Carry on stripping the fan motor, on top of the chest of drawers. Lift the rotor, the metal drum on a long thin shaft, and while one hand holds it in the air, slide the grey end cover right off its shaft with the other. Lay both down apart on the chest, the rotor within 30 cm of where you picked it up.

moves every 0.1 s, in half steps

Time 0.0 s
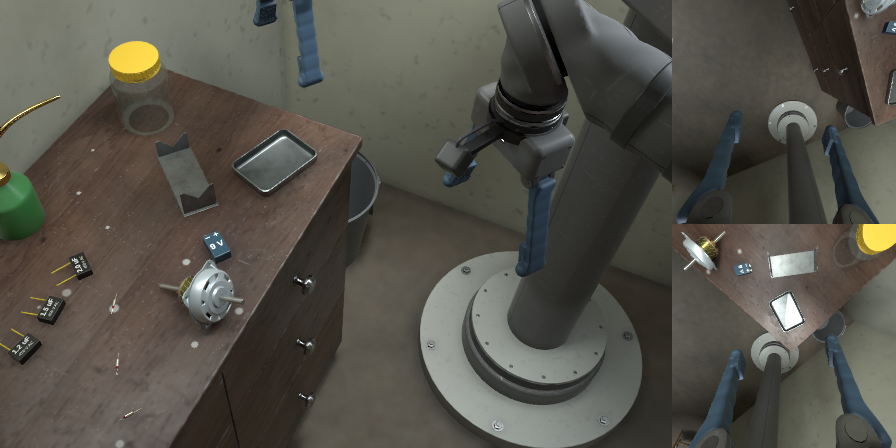C552 R485664450500600500453500588124e500610532 L544664378500600500453500588124e608609325

R500500500500500500460 L500500500500500500475
R496504494498504499460 L497500501499502502500
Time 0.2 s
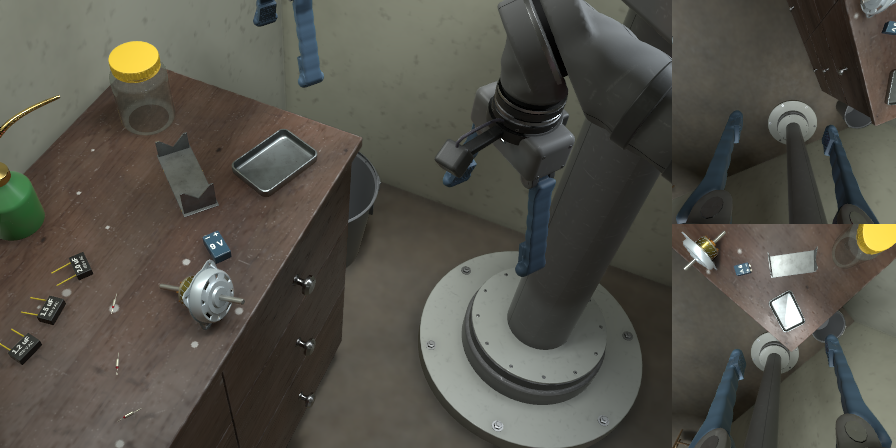C552 R485664450500600500453500588124e500610532 L544664378500600500453500588124e608609325

R491508484496508500460 L490500503500504506500
R483518466492518499500 L478500507500508513500
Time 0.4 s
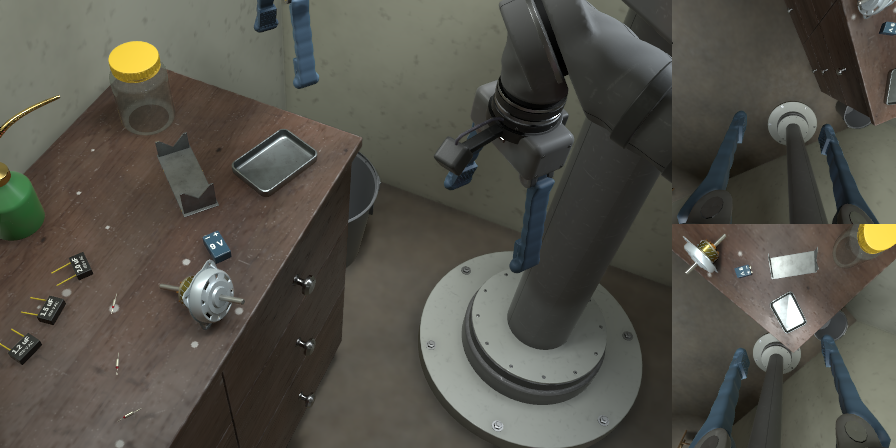C552 R484665449500600498456501590101e500611531 L543664378498600500454499589101e608609325

R477526448487528500460 L467498509499512519500
R469534435483536500469 L456498514501516526500
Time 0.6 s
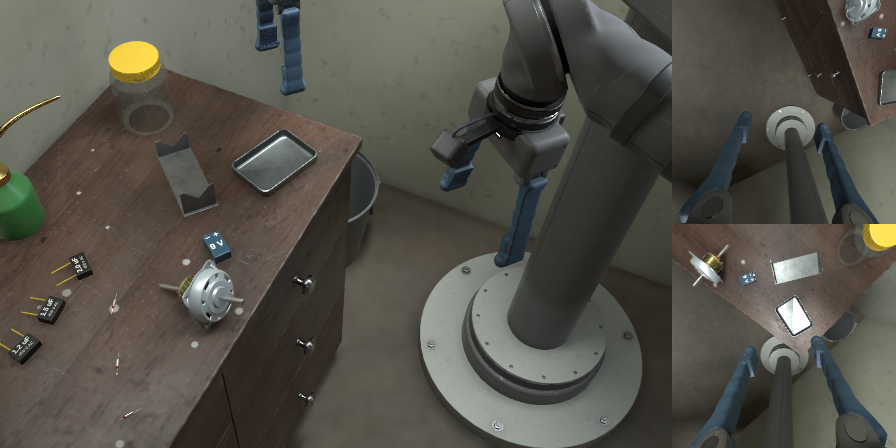C552 R482666445500600496461504592084e500612529 L541664379494600500457498590099e608611325

R464538425480540501500 L451498516500518530500
R461540421480540501500 L446496518501518532500
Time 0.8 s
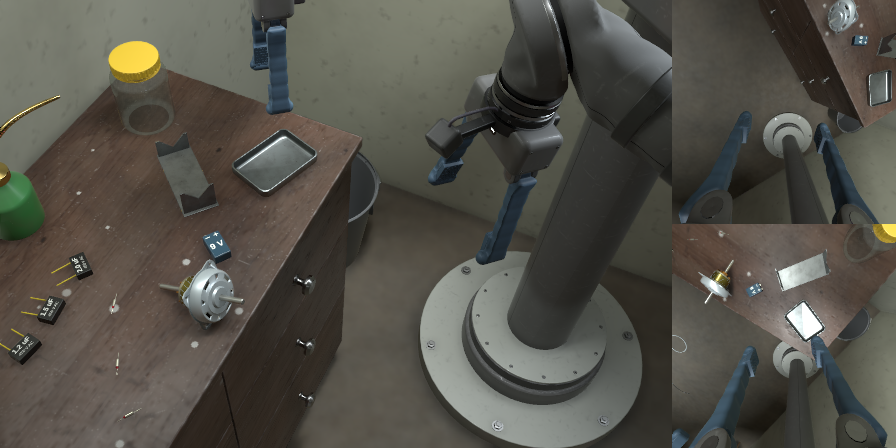C552 R479670437500599489475510596083e500615526 L536663380483599500463494593099e608613326

R461542421480542501500 L444496519501520532500
R461542421478542500500 L444496519501520532500
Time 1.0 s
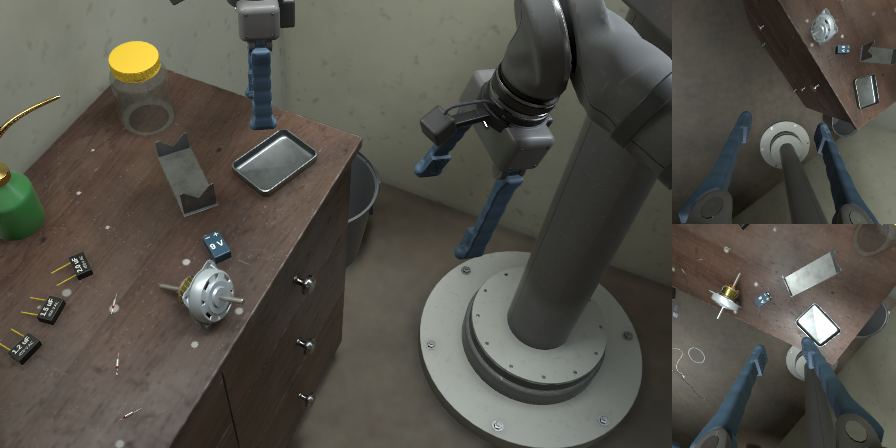C552 R476673432499599485484514598056e500618521 L532663382476597501468491594099e608616326

R461542421478542500500 L444498518500520534500
R460542423478542500500 L446496518500520534500
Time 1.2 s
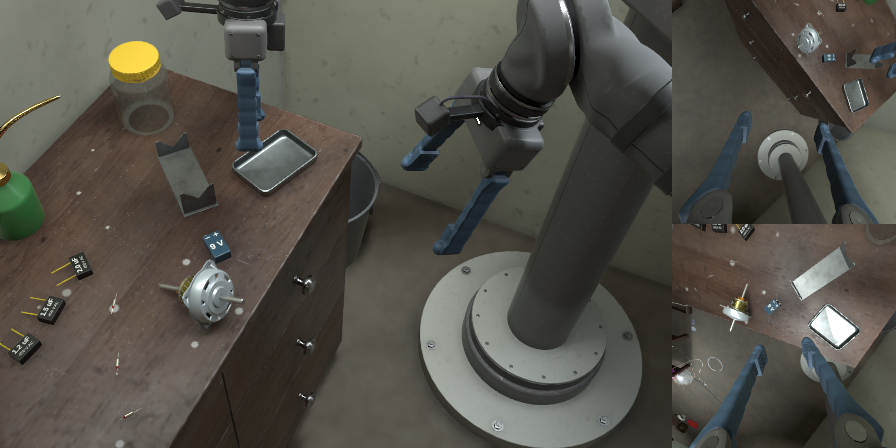C552 R472678424496598478500522598056e500621518 L526663383465593503476488596099e608620326

R460544423480542503500 L446496518500520534500
R462546426480544503500 L446496518500520534500
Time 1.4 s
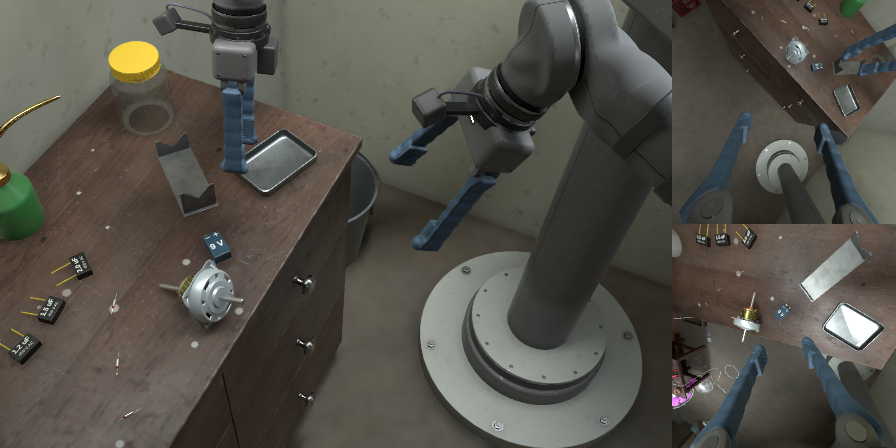C552 R470680419494597475509526596056e501624514 L522663385458591505482487597099e609624326

R462550426478544502500 L444496519500520534500
R463554428478544500500 L445496520500520534500e514556509
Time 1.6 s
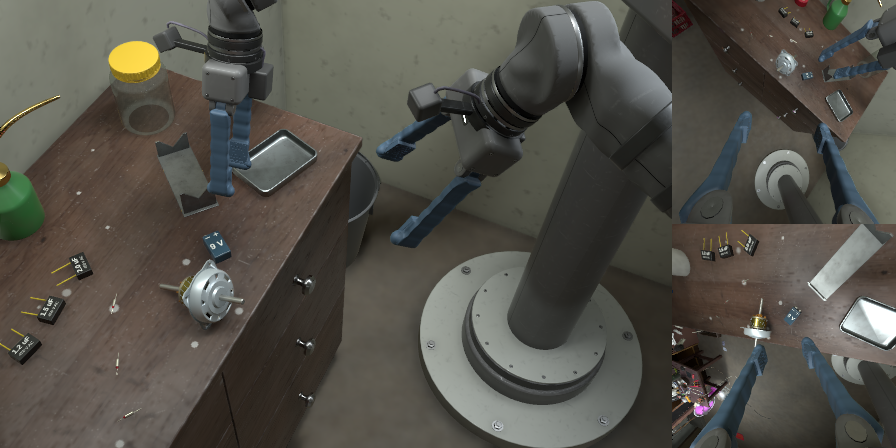C552 R466685412490595470522531592056e502627510 L517662386450586507489485598099e610627327

R464556431478542500500 L445496520500520534500
R466560436480542501500 L448496519500520534500
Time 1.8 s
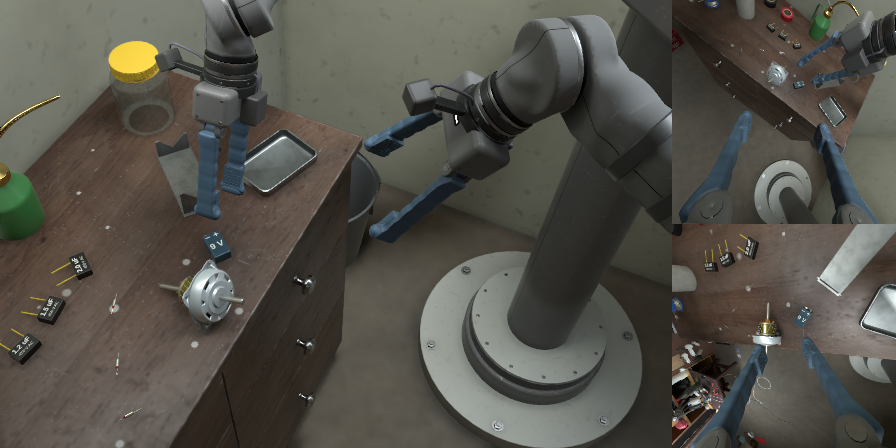C552 R462691405486593465536538585056e503631505 L511662388440579511499485599099e611632328

R468562443480540503500 L451496516499518532500
R475558454482534502500 L460496515501514526500
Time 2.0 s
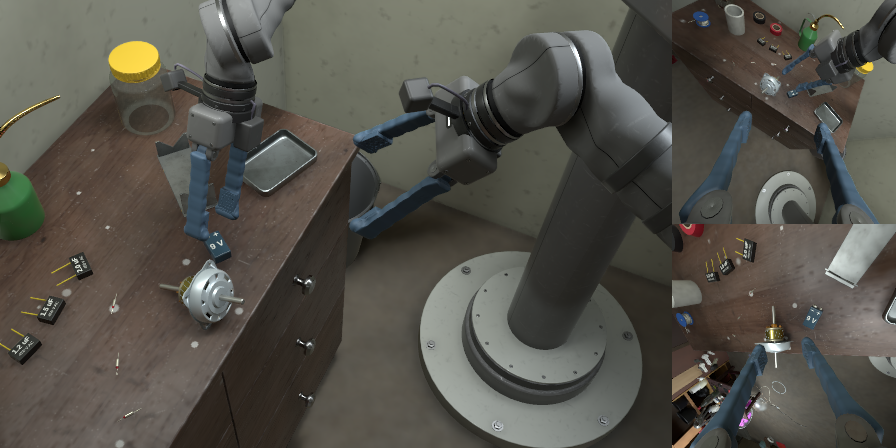C552 R460696400481591462546542578056e505634502 L507661390434574514506486599099e612636329

R480546467487526501500 L471496510501510520500
R487530482491518501500 L481496506500506513500
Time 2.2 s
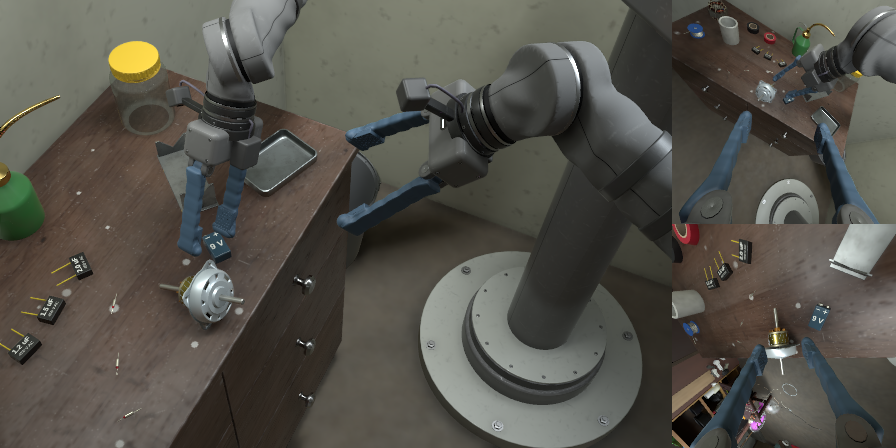C552 R458700397478589460552545573056e507637499 L505661390430570517509486599099e612639329

L490498503500504506500
R498506499 L497500501
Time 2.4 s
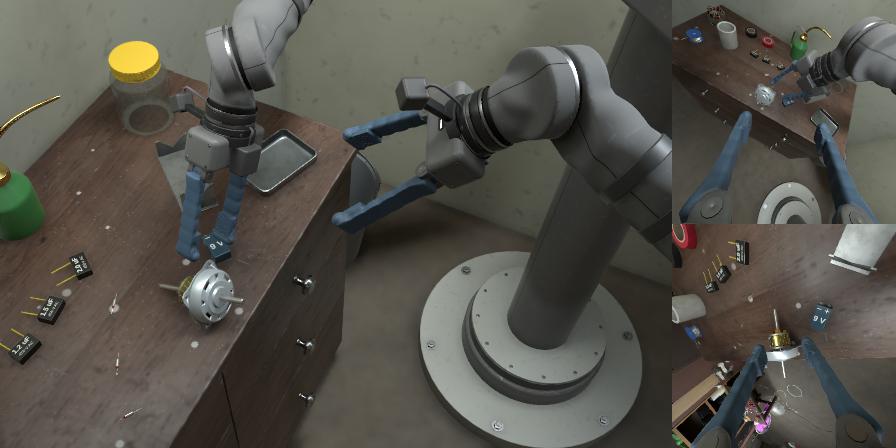C552 R458701396477589460554546571056e507638498 L504661391429569517511486599099e613640330

R500500500499500502500
hold
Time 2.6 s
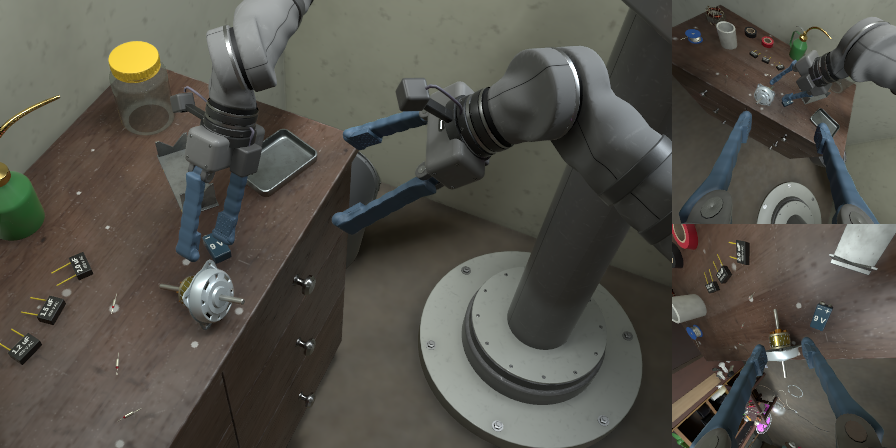C552 R458701396477589460553546571056e507638499 L504661391429569517511486598099e613640330

R500500500
R496504494
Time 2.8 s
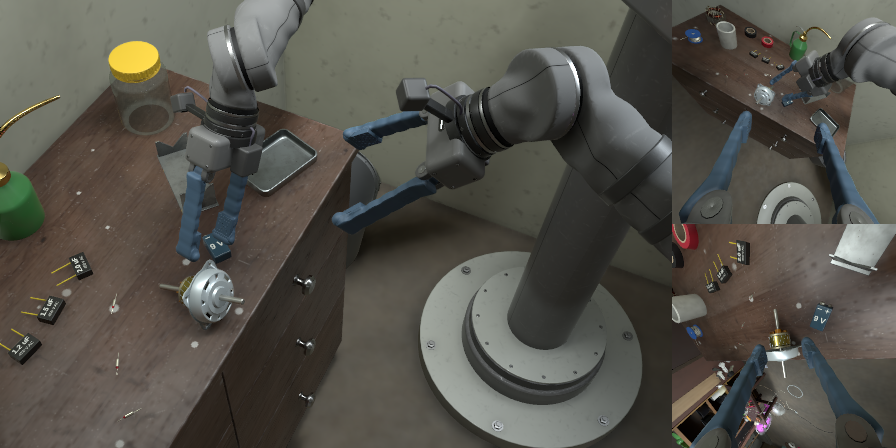C552 R458701396477588460553546571056e507638499 L504661391429569517511486598099e613640330

R492510486502502501500
R486526475503502503500
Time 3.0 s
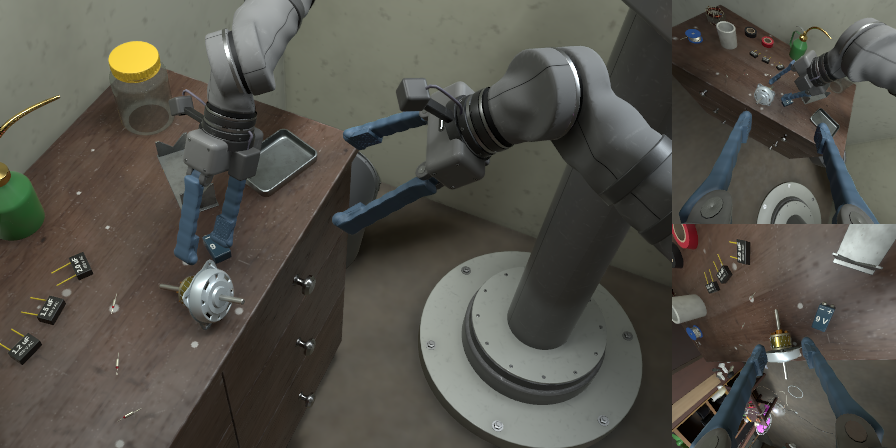C552 R457702395477589460554546571056e508638497 L504661391429569517511486598099e613640330

R479544464504504506500
R475558463
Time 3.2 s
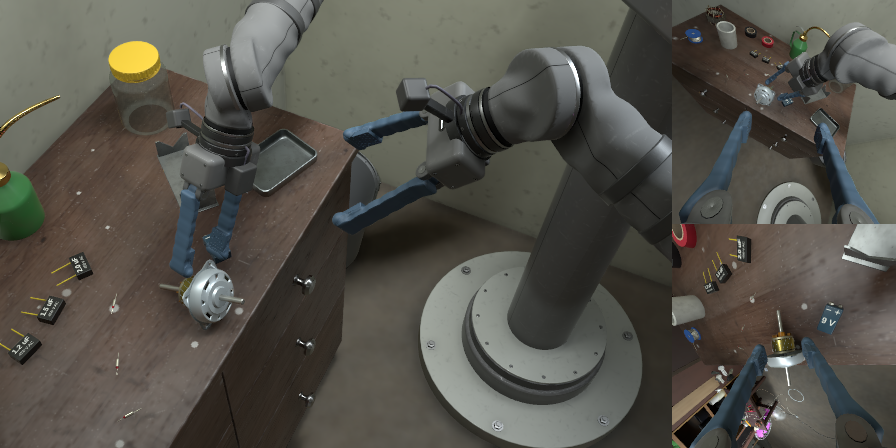C552 R455706392475589461554546571056e509639492 L504661391429569517511486598099e613640330

R478562466
R482554474
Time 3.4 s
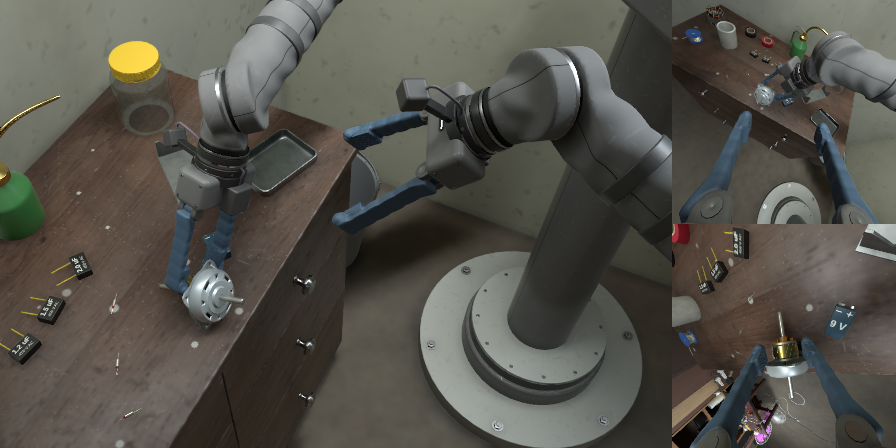C552 R453712389474589462554546571056e513640485 L504661391429569517511486598099e613640330

R487542482
R492526488
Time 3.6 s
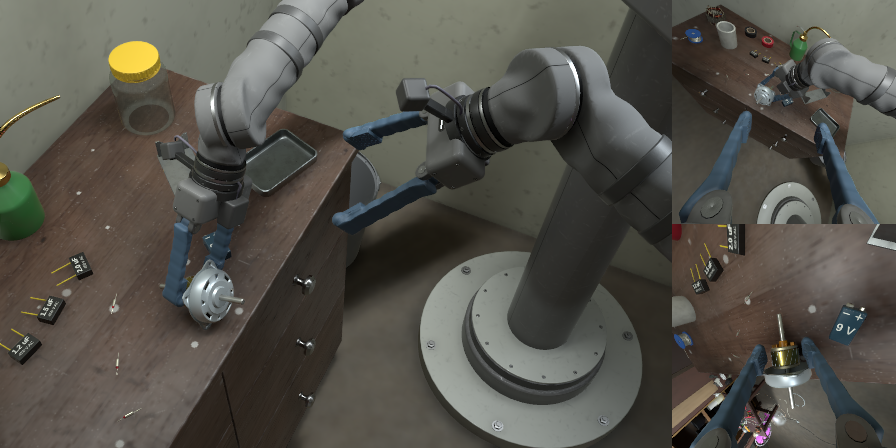C552 R453715387474589462554546571056e516641480 L504661391429569517511486598099e613640330

hold
hold
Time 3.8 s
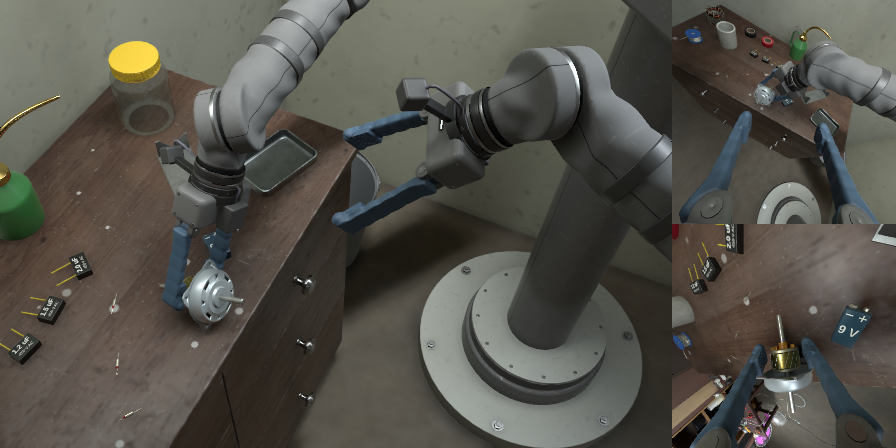C552 R452716387474589462554546571056e517641478 L504661391429569517511486598099e613640330

R500500500499500502460
R500500500500500500460
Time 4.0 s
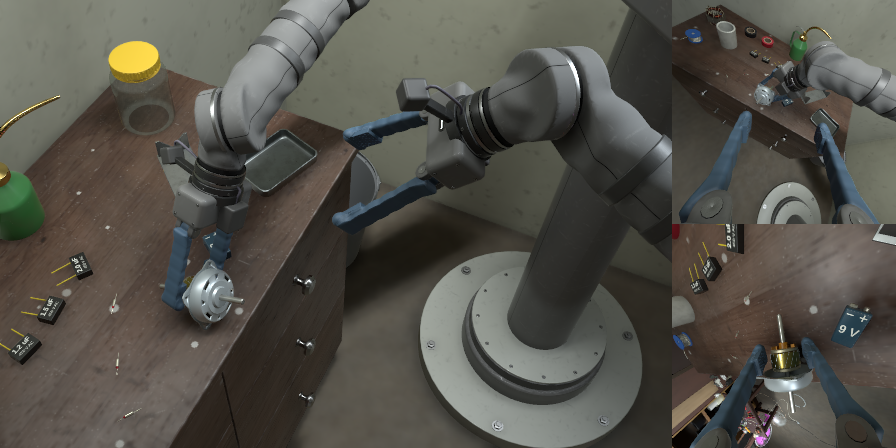C552 R452716387474589462553546571054e517641479 L504661391429569517511486598099e613640330

R500500500500500500460
R501500498500500500460
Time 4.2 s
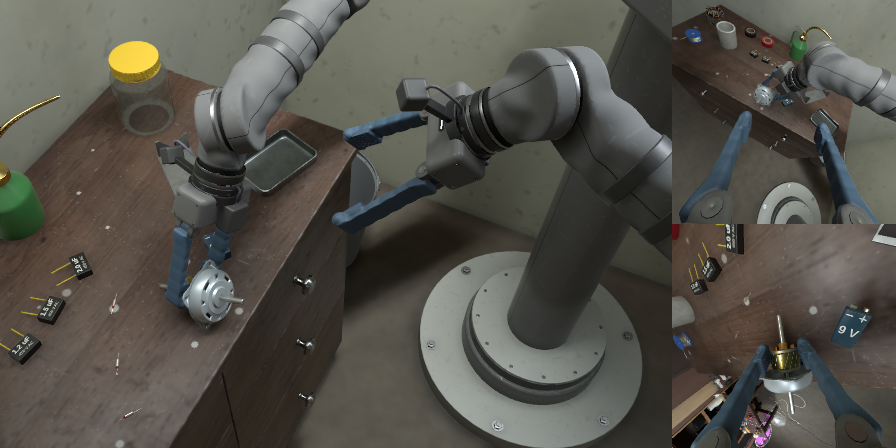C552 R452716387474589462553546571042e517641479 L504661391429569517511486598099e613640330

R501500498500500500490
R500500500500500500490
R500500500500500500490
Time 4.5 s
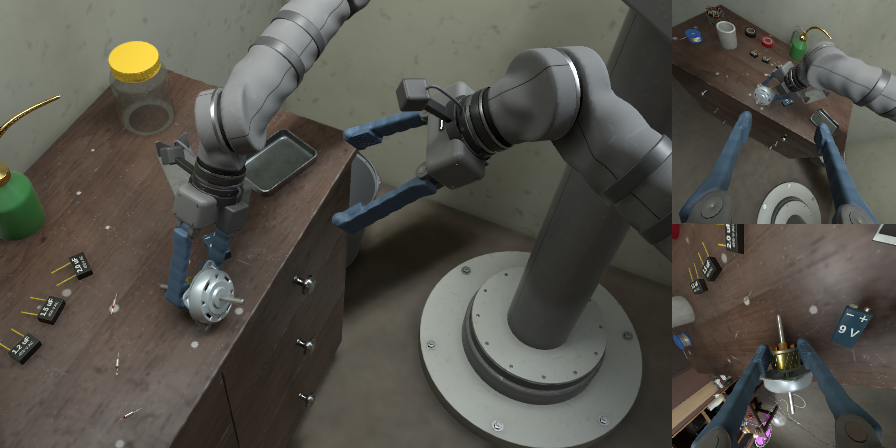C552 R452716387474589462553546571042e517641478 L504661391429569517511486598099e613640330

hold
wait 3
R500486500 L493500502500500504500
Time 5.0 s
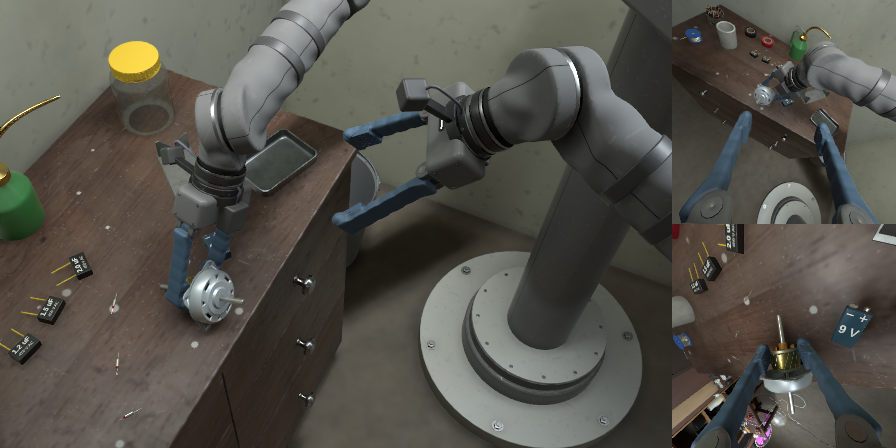C552 R452716387474589462553546571042e517641479 L504661391429569517511486598099e613640330

R501472503499500497500 L483498504499502508500
R503450503493500489500 L469498510501506515500
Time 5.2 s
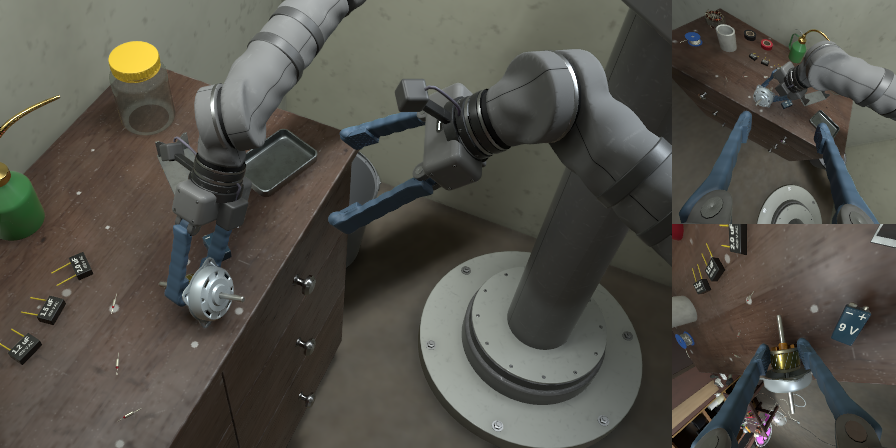C552 R452714387474589462554546571042e516641480 L502661391428567518512487598099e613641330

R508438507489498477500 L456496514500510522500
R515428512486498469500 L445496516500512528500
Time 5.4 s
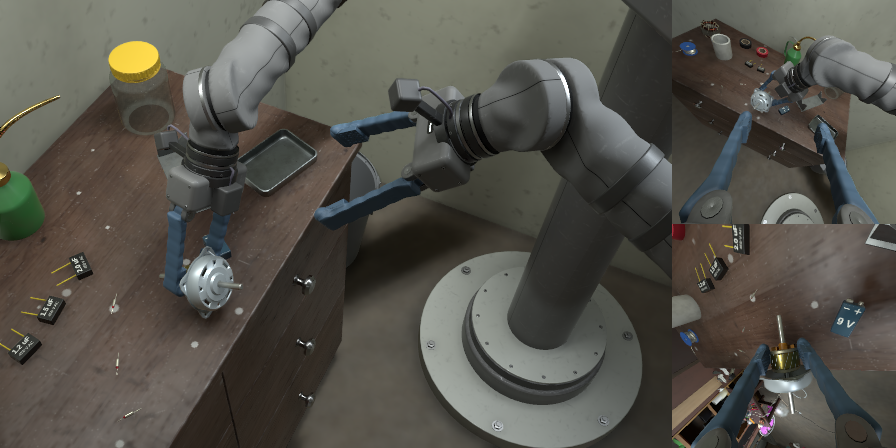C552 R453708388481589459557545569042e514639482 L498661392424562520516487598099e613643331

R522426517484496464500 L440494518501514532500
R527428525484496462500 L435496520500514534500
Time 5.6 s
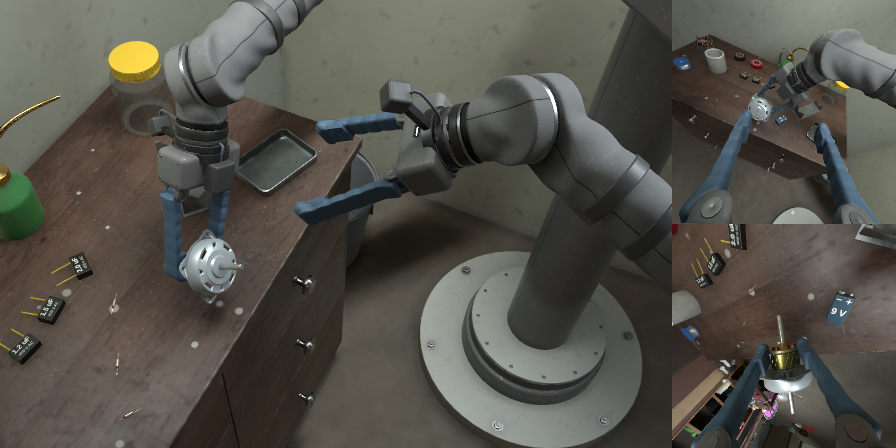C552 R454703389488589455560542568042e512638485 L494660393421556523520488597099e612646333

R531432531483494459500 L435498520501514537500
R535438537483496459500 L435502520501514537500
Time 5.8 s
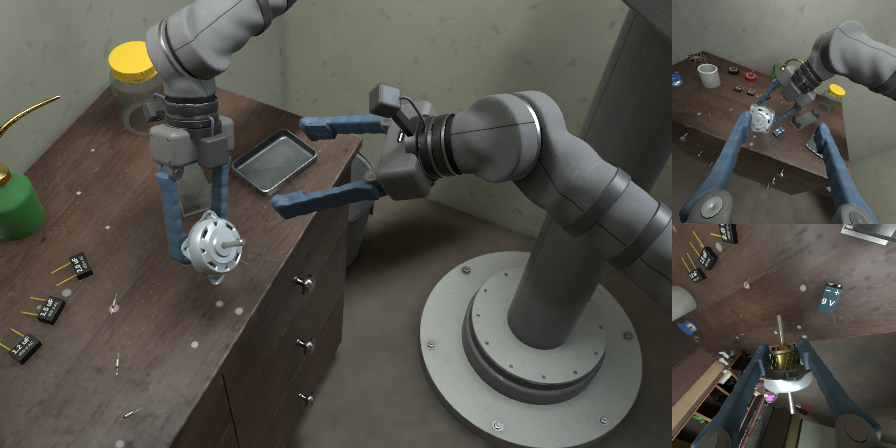C552 R458696392501587450564537567042e510637488 L487660396415546527526491596099e611650335

R540444541483496459500 L437504521501514537500
R542452541482496461500 L442510519500512534500
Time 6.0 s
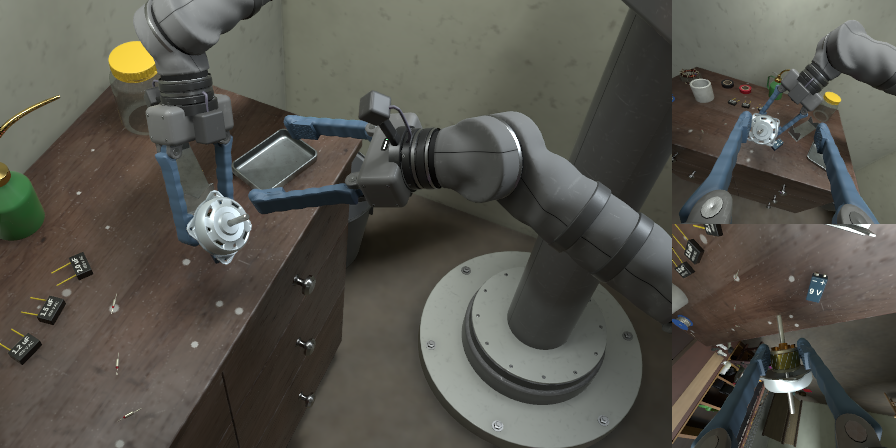C552 R461691396512583446568533565042e509637493 L481661397412537531531494595099e611654337

R541460543484496464500 L449514517500510530500
R535470537487496472500 L463516512500508523500
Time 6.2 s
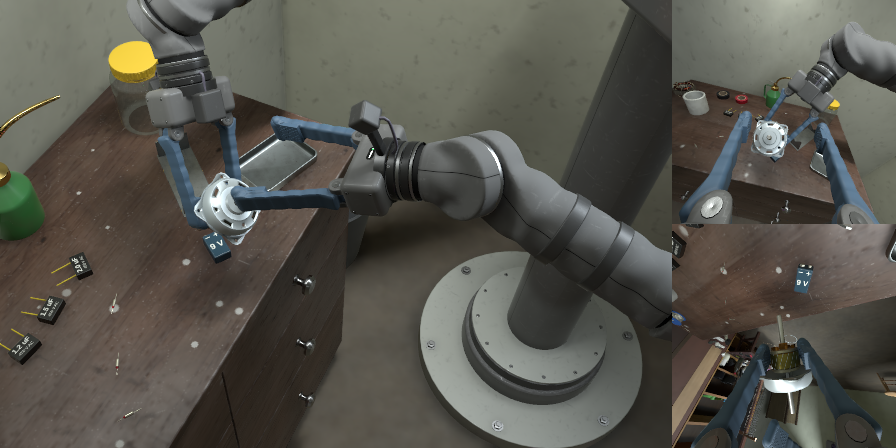C552 R464688399521579442570529565042e508638497 L477662399411529534535498594099e610657340

R526480527493498480500 L478514509500506517500
R516488515496498488500 L490510505
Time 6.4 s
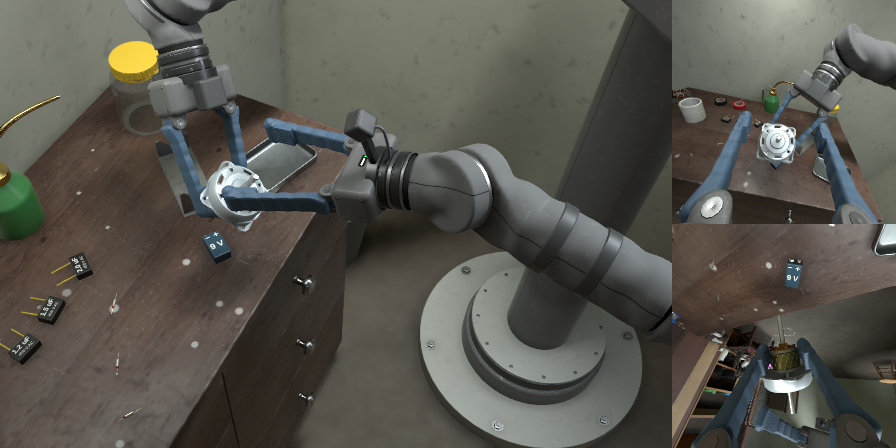C552 R466686401524577441571527565042e507639501 L475663399410525535536499593099e609658341

hold
hold
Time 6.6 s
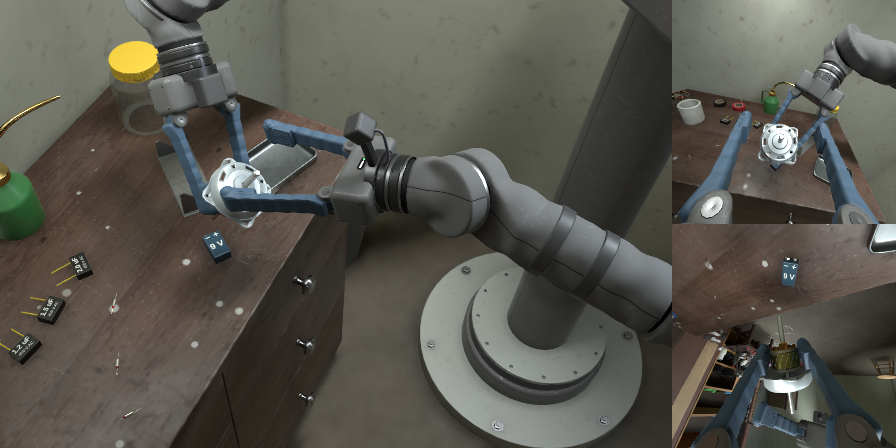C552 R467686402527576441572525565042e507640501 L475664399410524536537500593099e609659342

R500500500
hold
L500502500
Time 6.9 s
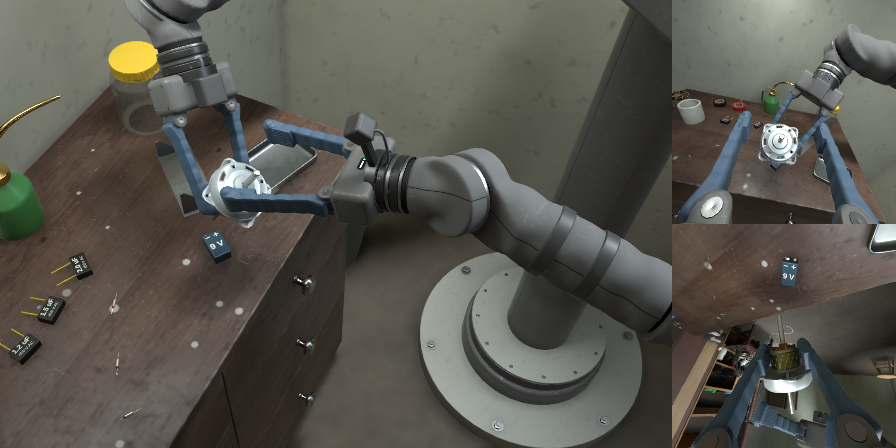C552 R467686402527576441572525565042e507639501 L475664399410524536537500593099e609659342

L494512504499504502500
L486524508497508501500
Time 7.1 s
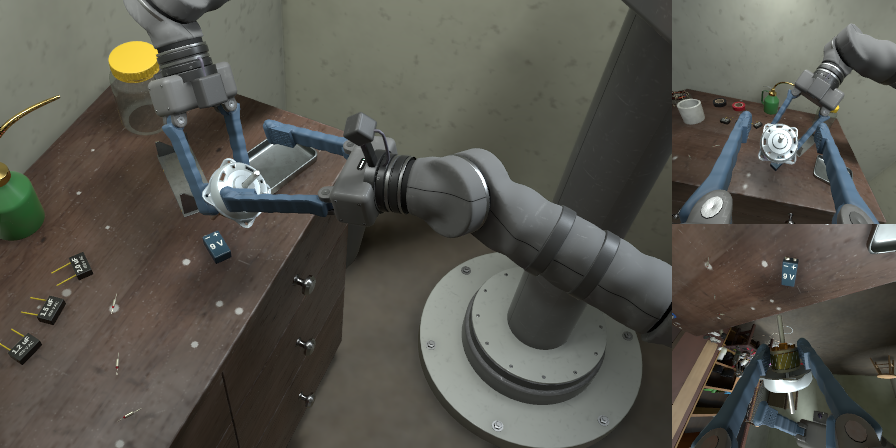C552 R467686402527576441572525565042e507639501 L475664400410524536537500593099e609659342

L476542512495512502500
L469552514495514502500
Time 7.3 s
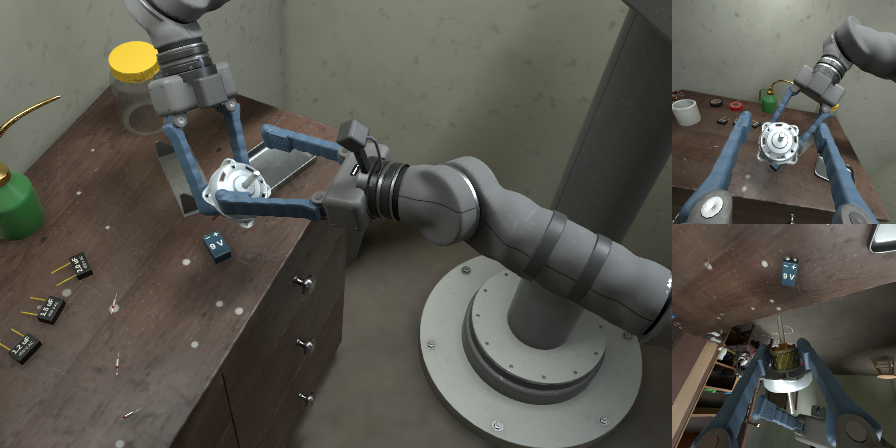C552 R467686402527576441572525565042e507639501 L473667401411524539540501592099e607657341

L472552511
L478538507
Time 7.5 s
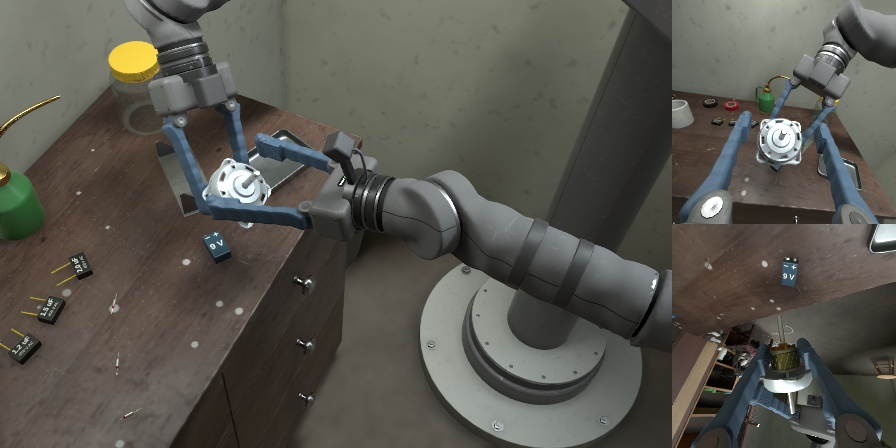C552 R467686402527576441572525565042e507639501 L470672402412524542544503590099e604654341

L490522505
hold
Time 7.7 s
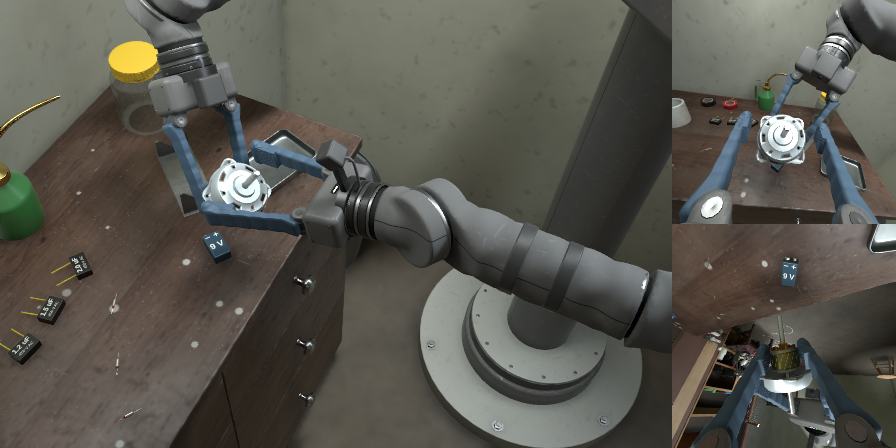C552 R467686402527576441572525565042e507639501 L469674402412524542544503590099e602654342

hold
L500500500498500499460
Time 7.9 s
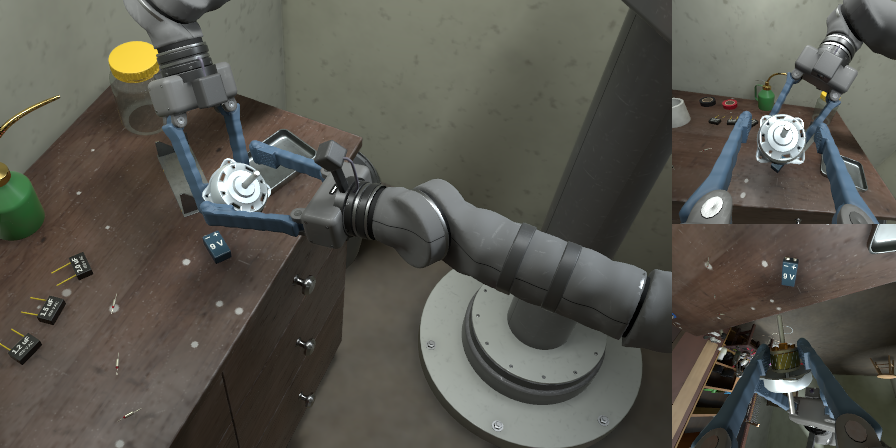C552 R467686402527576441572525565042e507639501 L468675402412524542544503590099e602655342

L500500500500500500460
L500500500500500500460
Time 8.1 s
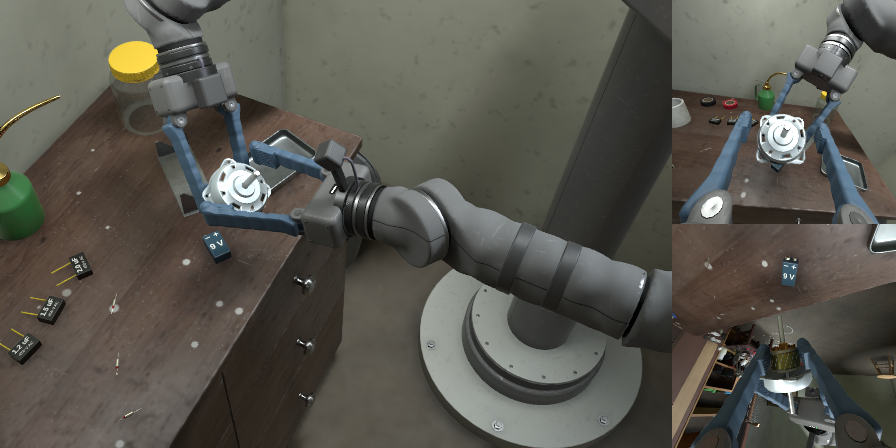C552 R467686402527576441572525565042e507639501 L468675402413524542544503590095e602654342

L500500500500500500460
L500500500500500500460
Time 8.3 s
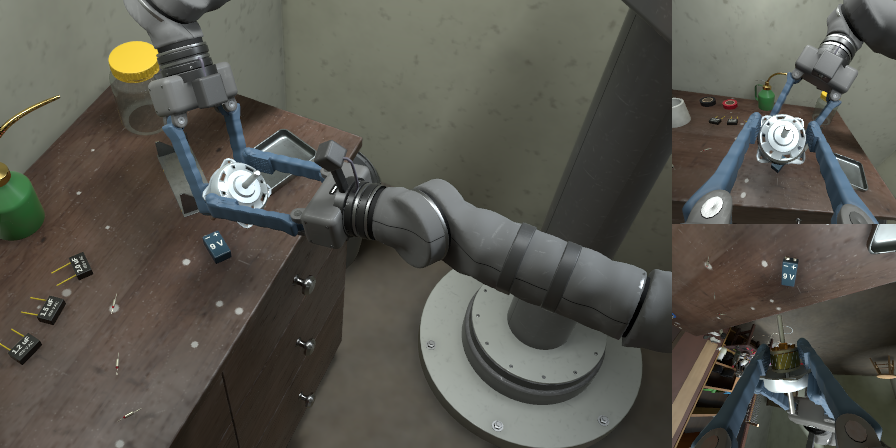C552 R467686402527576441572525565042e507640501 L468675402413524542544503590070e602654342

L500500500500500500490
L500500500500500500490
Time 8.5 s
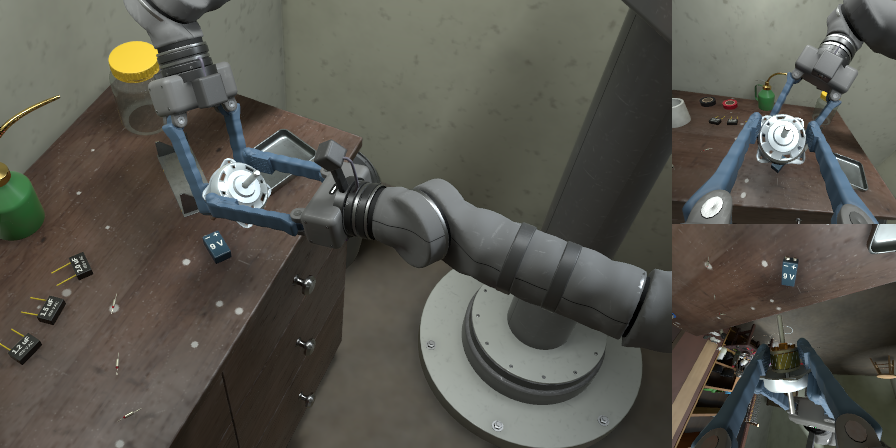C552 R467686402527576441572525565042e507640501 L468675402413524542544503590070e602654342

L500500500500500500490
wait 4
R500502500 L505492498
R497504501 L510484497
